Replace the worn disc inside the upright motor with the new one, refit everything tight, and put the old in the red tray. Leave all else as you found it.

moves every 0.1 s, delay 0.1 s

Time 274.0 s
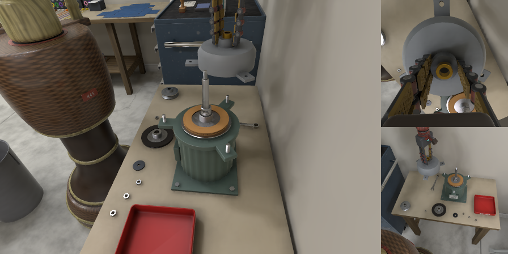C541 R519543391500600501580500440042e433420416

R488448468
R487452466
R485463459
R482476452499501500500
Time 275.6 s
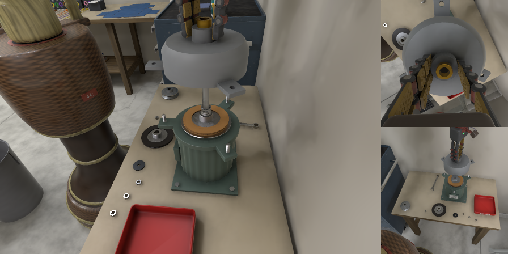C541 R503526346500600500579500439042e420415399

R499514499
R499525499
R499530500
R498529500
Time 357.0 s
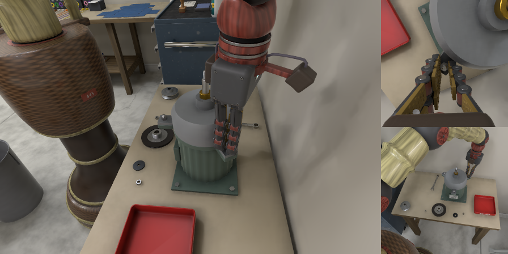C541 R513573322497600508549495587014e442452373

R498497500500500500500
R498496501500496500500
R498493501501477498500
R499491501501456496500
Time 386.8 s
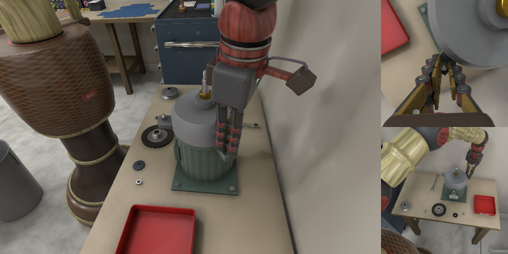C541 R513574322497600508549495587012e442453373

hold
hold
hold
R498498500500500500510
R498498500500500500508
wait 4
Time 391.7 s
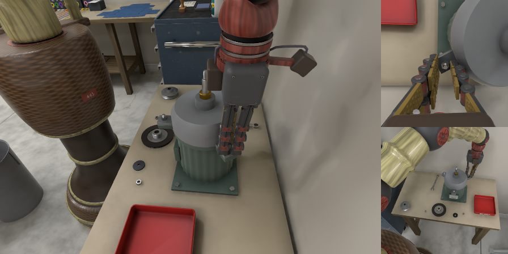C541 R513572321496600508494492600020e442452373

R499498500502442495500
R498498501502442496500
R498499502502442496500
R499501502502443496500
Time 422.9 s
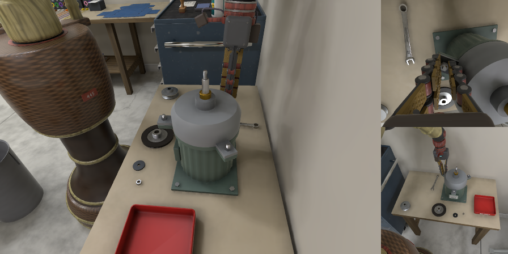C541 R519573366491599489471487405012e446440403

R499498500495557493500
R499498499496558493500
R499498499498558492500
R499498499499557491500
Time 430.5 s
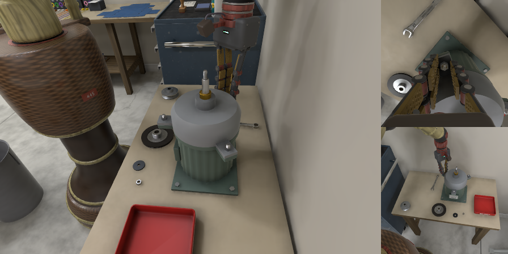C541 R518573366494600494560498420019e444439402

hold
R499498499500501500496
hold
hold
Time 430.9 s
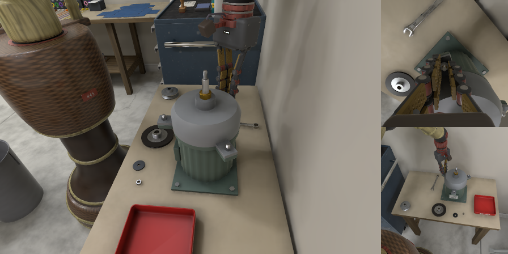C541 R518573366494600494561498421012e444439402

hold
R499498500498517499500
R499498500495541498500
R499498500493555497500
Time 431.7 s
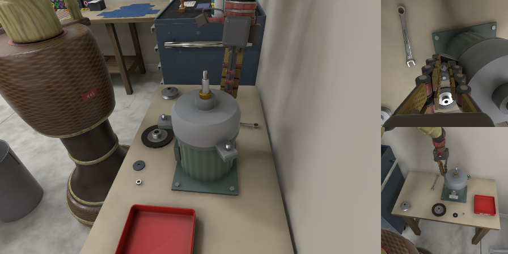C541 R519573366491599489466486407011e446440403

R499498500495560492500
R499498499496560492500
R499498499498560491500
R499498499499560491500
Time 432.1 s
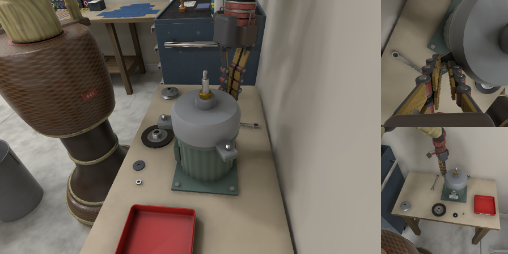C541 R518573366491599490406488467011e445441403

R499499499499560492509
R499498499499545494500
R499498499499522497500
hold
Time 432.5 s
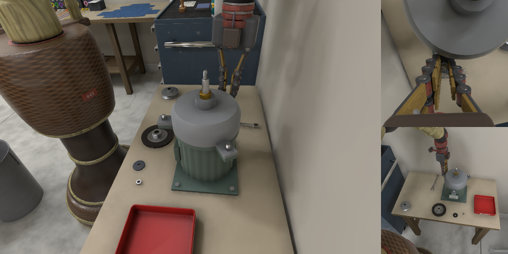C541 R518573366495600494407497537011e444440402

hold
hold
hold
R498496500501485501500
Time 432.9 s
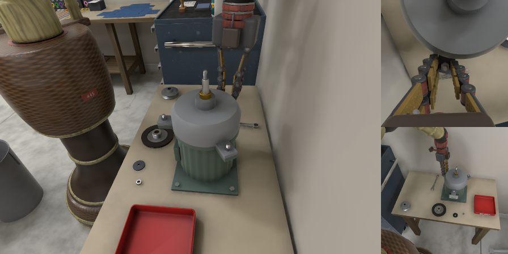C541 R519573366495600493408498539020e444440402

R499492500502461502500
R500492501502445503500
R500495502502440504500
R499498502503440505500
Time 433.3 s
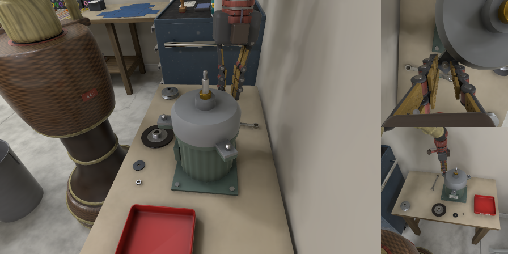C541 R519571366495600493402494483020e443439402

R499498500503440505500
R499498499503440504500
R498498500503440504500
R498498499503440504500
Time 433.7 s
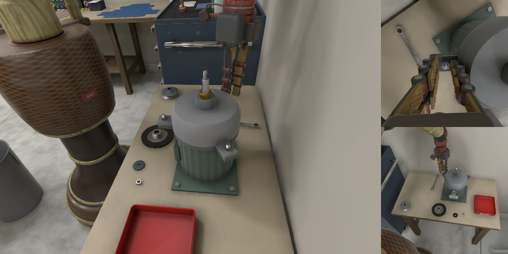C541 R519571367495600493450492414020e444439402

R498498498503440504500
R497501498503440504500
R497505499503440504489
R498505499502455503500
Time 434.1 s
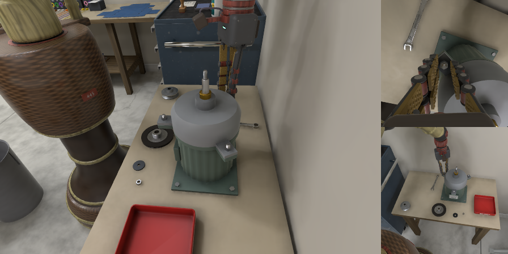C541 R518572366495600494534496406020e444438402

R499502500501478501500
hold
hold
hold
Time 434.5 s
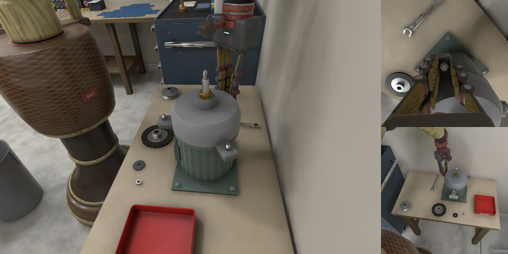C541 R519573366495600494561498421017e444439402

hold
R498498500
hold
R498498500498515499497
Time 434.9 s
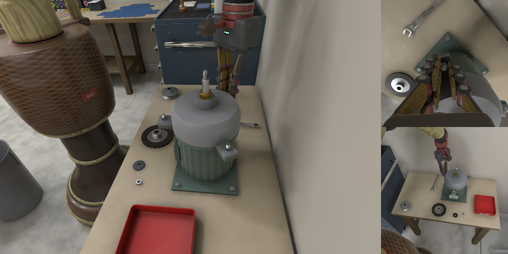C541 R519573366495600494561498420012e444439402

R498498500496538498497
R498498500494554497497
R499498500493558497505
R499498500493558496500
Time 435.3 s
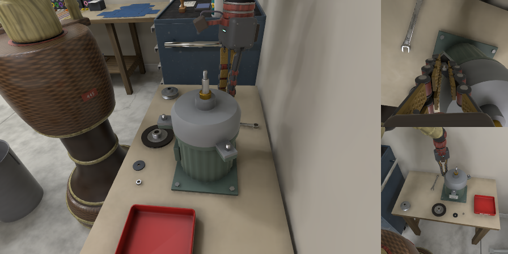C541 R519573366493599490509491401012e445439403

R499498500494558494500
R499498500495559493500
R499498500495560492500
R499498500495560492500
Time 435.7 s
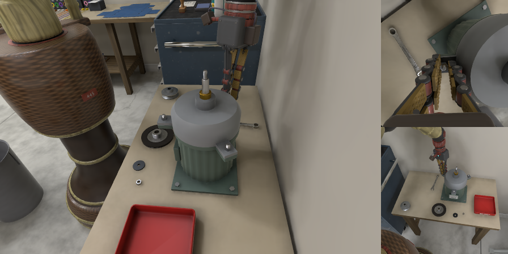C541 R518573366491599489431486429012e446441403

R499498499497560492500
R499498499499560491500
R500498499499560491500
R500499499499547494500
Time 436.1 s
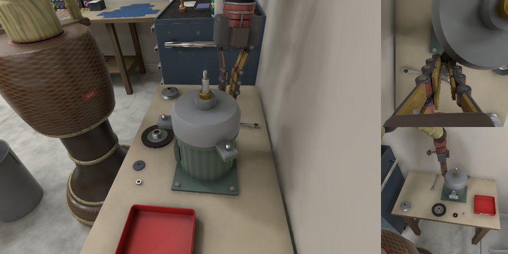C541 R518573366493599492400494507012e444441403

R500499499500524497500
R500499499500507498500
hold
hold
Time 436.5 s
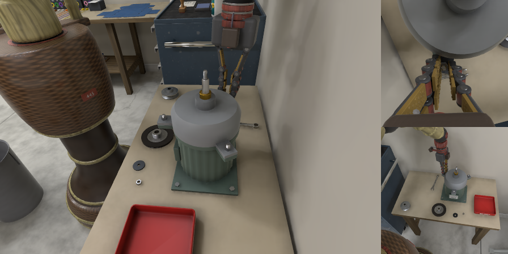C541 R518573366494600494408497539012e444440402

R499498500500500500500
hold
hold
hold
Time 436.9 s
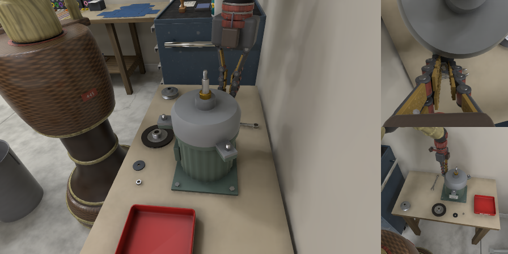C541 R518573366494600494408497539012e444440402

R498498500500500500500
hold
hold
hold
R498498500500500500510
R498498500500500500508
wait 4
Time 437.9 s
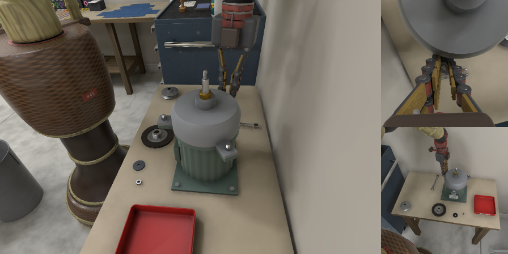C541 R518573366494600494408497540013e444440402

hold
hold
R499497500500494500500
R500494499501472501500
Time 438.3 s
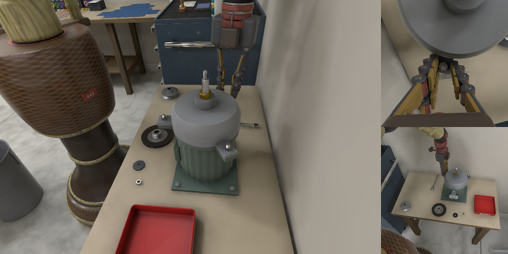C541 R518573366494600494408497539020e444440402

R501492499502451502500
R501493500503442504500
R500496501503440504500
R499499501503440504500
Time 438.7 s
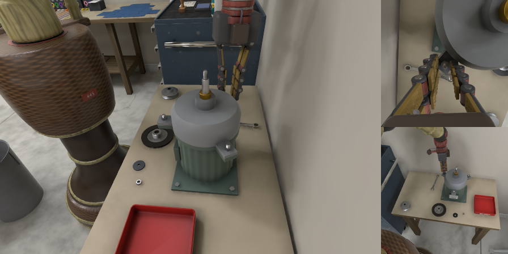C541 R519571366495600493402494483020e443439402

R499499500503440504500
R498498500502440504500
R498498500502440504500
R497498499503440504500
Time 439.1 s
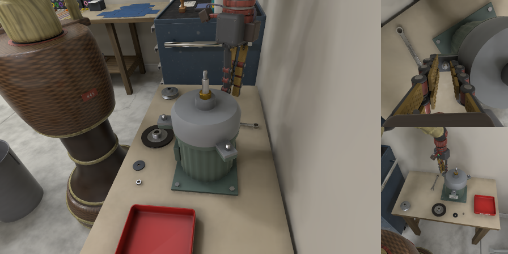C541 R519571366495600493450492414020e443439402

R498499498503439505500
R498503498503439504500
R498506499502445504490
R498504499501467502500
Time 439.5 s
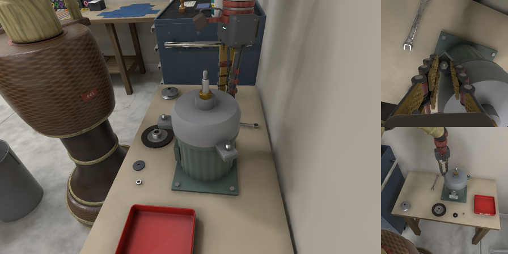C541 R519572366495600493535496406020e444439402

R499499500500488501500
R499498500500498500500
hold
hold
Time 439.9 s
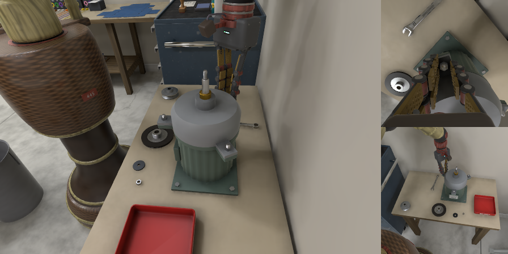C541 R519573366494600493561498421018e444439402

hold
R499498499500500499496
hold
hold
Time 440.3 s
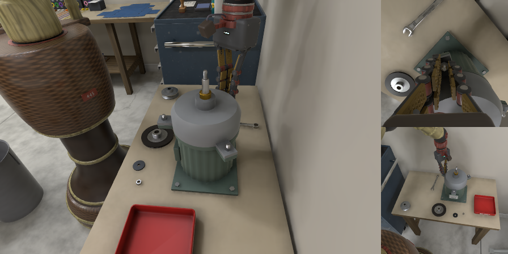C541 R518574366495600493561498421012e444439402

R499498500499506500500
R499497500497527499500
R499497500495548498500
R499497500494557497500
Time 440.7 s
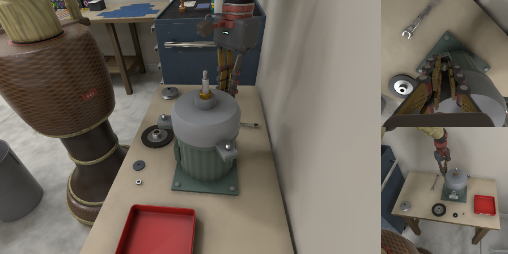C541 R519574366494600492548496412011e444440402

R499497500493557496500
R499498500493558495500
R499498500494559493500
R499498500494560493500
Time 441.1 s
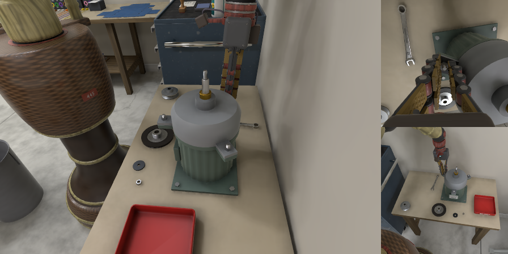C541 R519574366491599489468487406011e446441403

R499498499495560493500
R499498499496560492500
R499498499498560491500
R499498499499560491500
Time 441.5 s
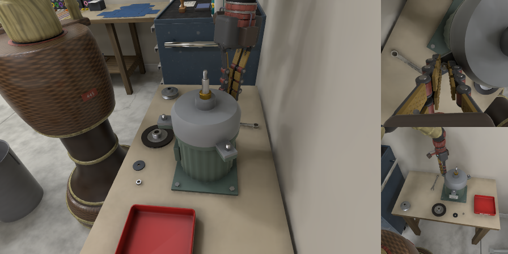C541 R518574366491599490407488465011e445441403

R499498499499556492509
R499498499499536495500
R499498499499515498500
hold
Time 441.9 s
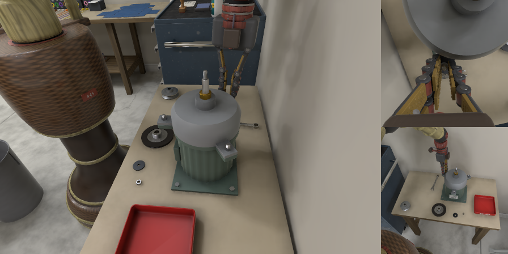C541 R518574366494600494407497536011e444441402

hold
hold
R498498500500495500500
R498494500501475501500
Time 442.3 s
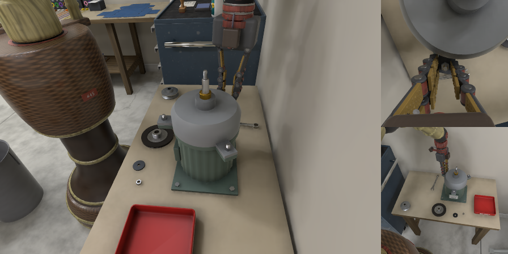C541 R519574366495600493408498539020e444440402

R499491500502454503500
R500492501503443504500
R500496502503440504500
R500499501503439504500
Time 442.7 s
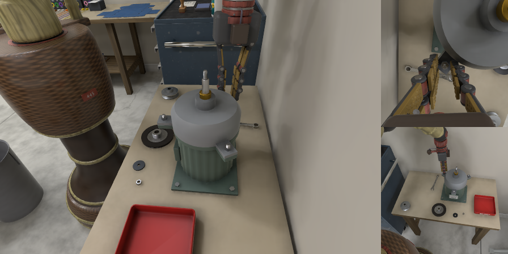C541 R519571366495600493401494485020e443439402

R499499500503440504500
R498498500503440504500
R498498500502440504500
R498498499502440504500
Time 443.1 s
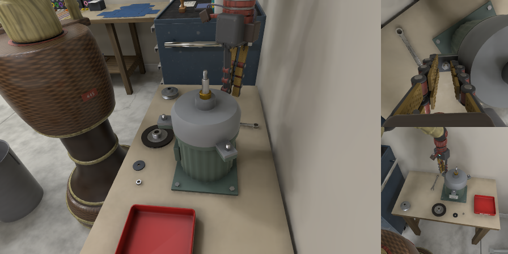C541 R519572367495600494448492415020e443439402

R497499498503440504500
R497502498503440504500
R498505498503443504489
R498504500501463503500
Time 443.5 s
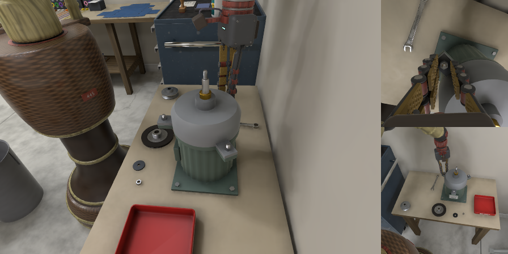C541 R519572366495600493532495405020e444439402

R499501500500486501500
hold
hold
hold
